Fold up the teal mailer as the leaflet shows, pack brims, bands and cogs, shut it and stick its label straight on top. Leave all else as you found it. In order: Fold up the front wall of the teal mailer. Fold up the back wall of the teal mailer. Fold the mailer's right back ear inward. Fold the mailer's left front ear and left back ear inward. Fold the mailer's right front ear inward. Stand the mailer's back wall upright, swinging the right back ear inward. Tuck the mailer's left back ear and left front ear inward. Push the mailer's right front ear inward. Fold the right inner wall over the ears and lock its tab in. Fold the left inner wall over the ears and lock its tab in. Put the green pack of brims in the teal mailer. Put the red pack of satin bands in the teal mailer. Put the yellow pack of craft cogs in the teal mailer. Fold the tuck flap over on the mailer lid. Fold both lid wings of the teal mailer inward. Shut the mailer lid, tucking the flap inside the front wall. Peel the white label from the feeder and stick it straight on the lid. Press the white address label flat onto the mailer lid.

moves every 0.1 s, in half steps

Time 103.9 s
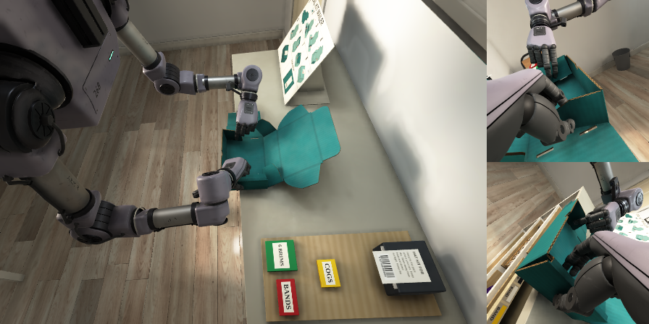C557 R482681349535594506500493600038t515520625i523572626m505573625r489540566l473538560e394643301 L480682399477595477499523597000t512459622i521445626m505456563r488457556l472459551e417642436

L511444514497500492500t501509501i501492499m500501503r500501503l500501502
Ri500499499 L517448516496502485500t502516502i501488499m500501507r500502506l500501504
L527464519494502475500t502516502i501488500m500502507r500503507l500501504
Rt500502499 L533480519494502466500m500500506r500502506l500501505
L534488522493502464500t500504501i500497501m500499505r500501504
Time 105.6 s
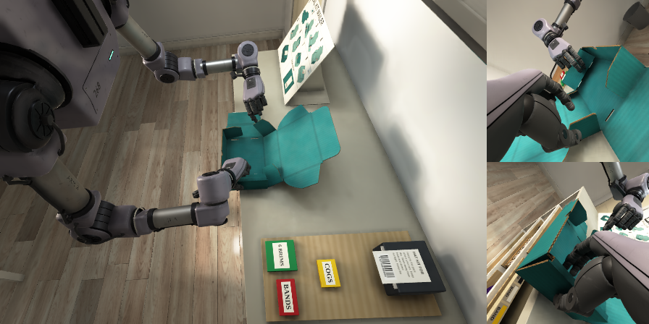C557 R482681349534594506500493600038t515521624i523574625m505573625r489540566l473538560e394643301 L500668410533587465521530593018t515476625i522430626m505456574r489460566l473462560e415639449

hold
L501500498
hold
hold
L501506498495486506500
Rt500503500 L501512498489474510500
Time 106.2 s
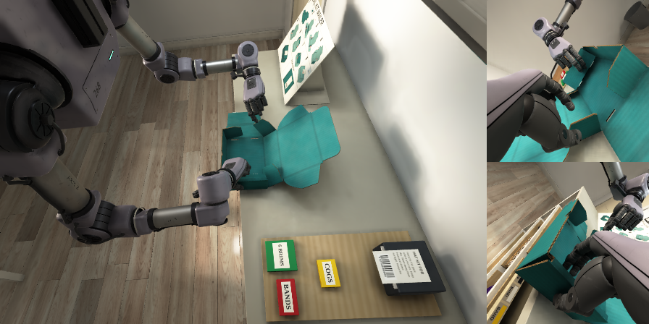C557 R482681349535594506500493600038t515520625i523573625m505573625r489540566l473538560e393643301 L500668409533587465518531593018t515476625i522430626m505456574r489460566l473462560e414639449

L499514497487468514500
Ri500498500 L501514498488470512500
L504514495489472510500
L504518495490476508500
L506522492494486504500
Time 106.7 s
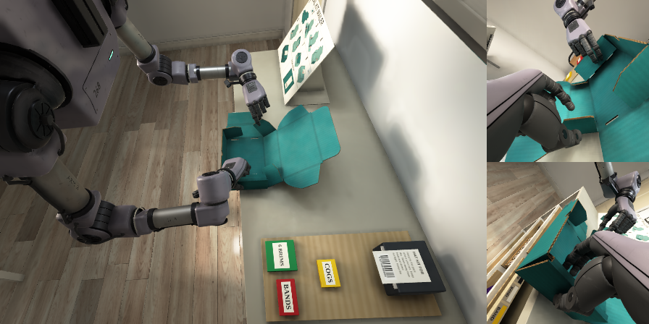C557 R482681349534594506500493600038t515520625i523573625m505573625r489540566l473538560e394643301 L500672408533587464492541591018t515476625i522430626m505456574r489460566l473462560e408640448

Rt501503499 L509526491497494501500
L508518493
hold
hold
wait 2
Ri500497500 Lt501497500i500503500
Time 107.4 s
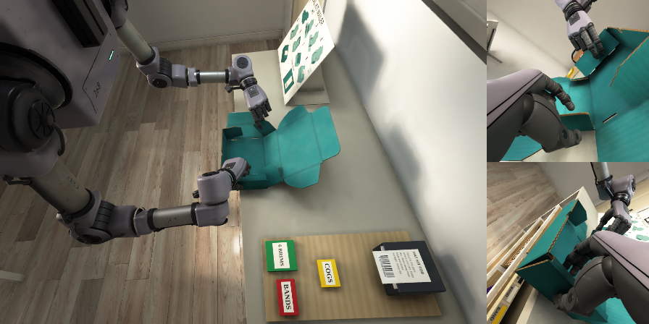C557 R482681349534594506500493600038t515521624i523573625m505573625r489540566l473538560e394643301 L502676407534587464488543590018t515476625i522430626m505456574r489460566l473462560e408641445

Lt500494500i499506500
Li499506500
Lt500495500i499506500
Lt500495500i499507500
Lt500495500i499507500
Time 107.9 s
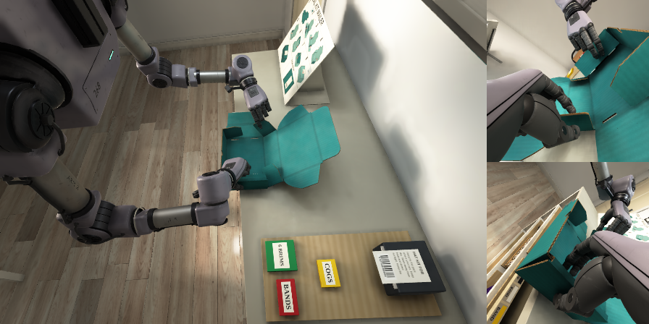C557 R482681349534594506500493600037t515521624i523573626m505573625r489540566l473538560e394643301 L502676407534587464488542590006t515469625i522439626m505456574r489460566l473462560e408641445

Lt500495500i499507500
Rt500503500 Lt500495500i499507500
Lt500495500i499507499
Lt500495500
Ri500498499 Li500502499
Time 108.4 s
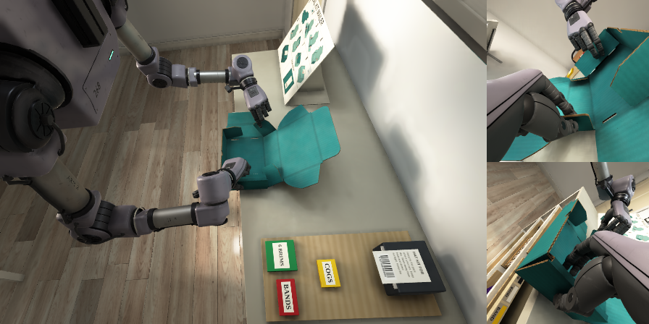C557 R482681349534594506500493600037t515521624i523573626m505573625r489540566l473538560e394643301 L502676407534587464488542590000t515463625i521448626m505456574r489460566l473462560e408641445

Lt501488496i499512495m500500499r500500499l500500499
Lt503478490i498524488m500500497r500500497l500500497
Lt504470485i497531482
Ri500497500 Lt505471485m500500497r500500497l500500498
Lt506471485m500500497r500500497l500500498
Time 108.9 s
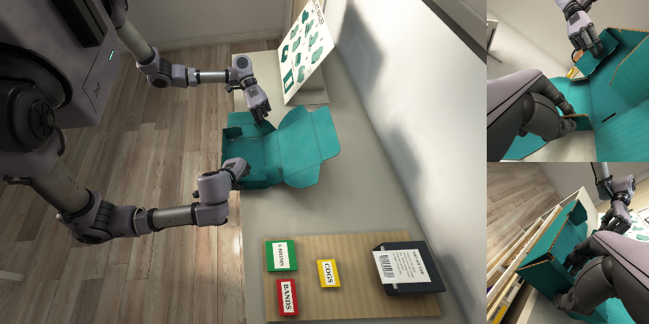C557 R482681349534594506500493600037t515521624i523573625m505573625r489540566l473538560e394643301 L502676407534587464488543590000t513460624i521450625m505456571r489460563l473462557e408641445

Lm500500497l500500498
Rt500502500i500498500m500501500 Lt507469485i498532481m500500497r500500497l500500498
R501500503504500500500t500497500i500502500m500505500 L496500494509496500500t507468483i497533479m500500497l500500498
R500500504509500500500t501495500i500505500m500506500 L492498483518492499500m500500497r500499497l500499498
R500500504513500500500t501494500i501506500 L489500477525486498500m500500497l500499498
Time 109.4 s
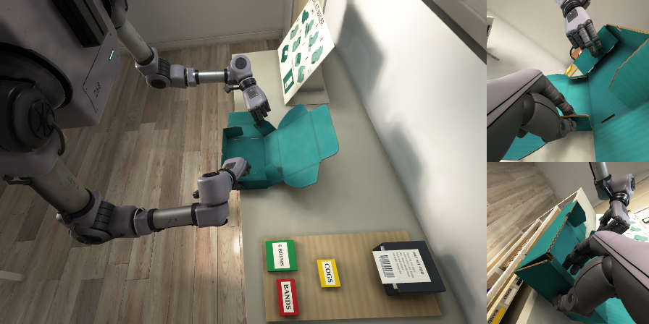C557 R482681349535593509500490600044t515518625i523576625m505577625r489540566l473538560e393643301 L501676406535589470485537592000t513460624i521451625m505456566r489460558l473462553e406641444

R499500502513498500500i500505500 L486502478526482496500m500500497r500499498l500499498
R499498502515498500500t500498500i500503500 L487502481523482497500
R500498500515500500500 L488504483521482498500
R501496498522500499500 L490506484518484499500t508467483m500499499r500498499l500499499
R500494496531500499500 L486508487514486502500
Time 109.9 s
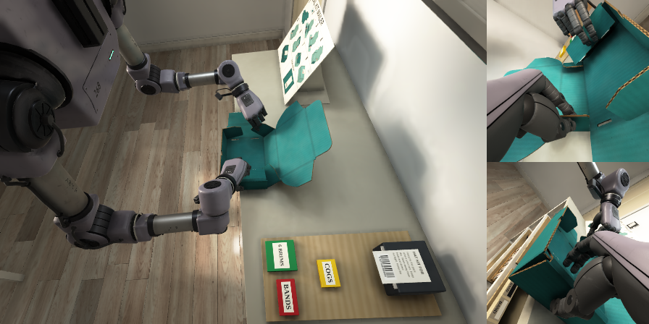C557 R482680350534591523499476597053t516512625i524581625m505579625r489540566l473538560e393643298 L499676402540591494470519594000t513460624i521451625m505456563r488458556l472461551e398643438

R500494491535500501500i500501500 L486510487511488501500
R500496491533500500500t500507500i500497500m500497500r500500499 L487512490508488502500
R500498491531500499500t500513499i499493500m500495499r500500497l500500498 L486512492506490501500
R500498491529500500500t501519497i499490499m500492498 L487512494505492503500
R500498496520500500500t501516497i499493499m500495498r500500497l500500497 L491510496504494502500t510468483
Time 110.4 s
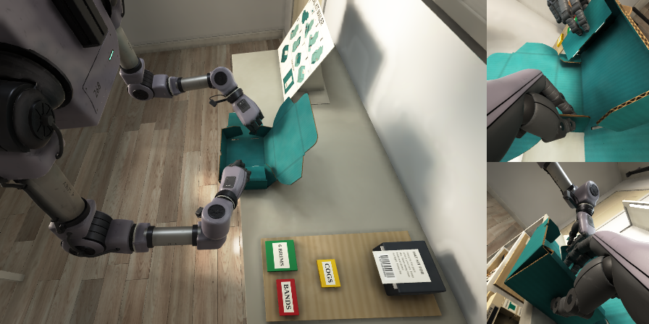C557 R482678349534581548500449586045t516516624i523578625m505574624r489540564l473538558e393642293 L496678400540591505460513591000t512459624i521451625m505455562r488457556l472460551e392644432

Rt500511499m500497500r500500497
Rt499505500i500498500m500500501r500500497l500500498
Rt499503500i500499500r500500497l500500498
Rt499503500m500501500
R500498504t500502500r500501500l500501500
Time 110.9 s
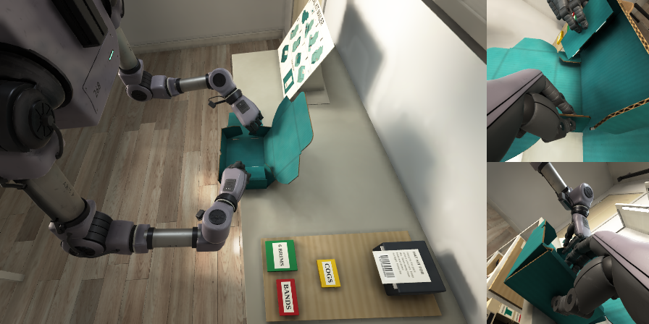C557 R483678348534579551500446584043t516516624i523576625m505573625r489540559l473538555e393642293 L496678400540591506459512590000t512460624i521451625m505455562r488457556l472460551e391644432

R499498506t500501500i500501500m500500499r500500502l500500501 L496506498501502503500
R499498506503500499500t500501500 L495508497500500504500
R499498506506500501500t500501500m500501500 L495510497500498504500
R499498502511500501500i500501500 L493510497502496505500
R500498500515500500500t500501500i500503500m500503501 L493512497502494505500t511468483i498534479
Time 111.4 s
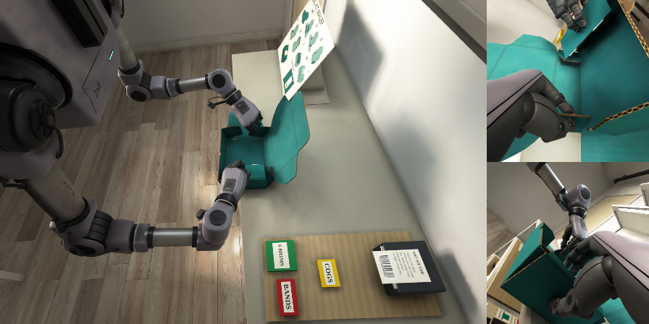C557 R483677349534577554500442582049t516512625i523578625m505574624r489540561l473538556e393642294 L495678400539592508457511589000t512459623i521451625m505455562r488457556l472460551e391644430

R499498497516500499500t500499499i501507500m500507500r500500501l500500501 L492512494500490504500
R499498497516500499500t499498499i501507500m500508500r500500503l500500502 L492514494500488504500
R500500496515500500500i501506500m500506500r500500503l500500503 L493514492498488504500
R500500496513500500500t499500500m500503501r500500503 L491516491497488503500
R499500497512500499500 L491518491495486502500
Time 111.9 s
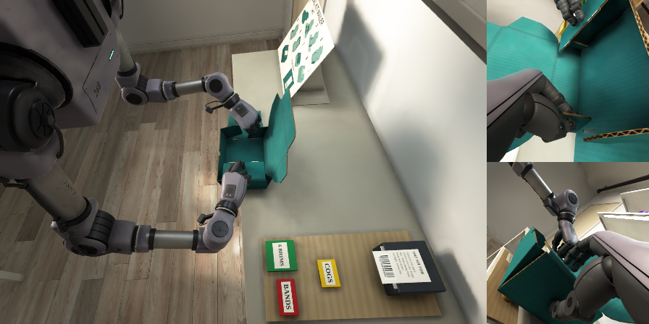C557 R483677348534568564500431573060t515509624i524587625m505583625r489540565l473538559e394642294 L494680398536592511447511584000t513459623i521450625m505455562r488457556l472460551e388644426

R499500497509500500500i500500501l500500501 L493516492493486501500
R501500498506500501500t500502501i500499501r500500501 L494516493491488500500
R500500500 L494516495491488500500
Ri500502500 L494516495491492500500
Rt501508500i500499500m500497500r500500499 L495516496492496498500
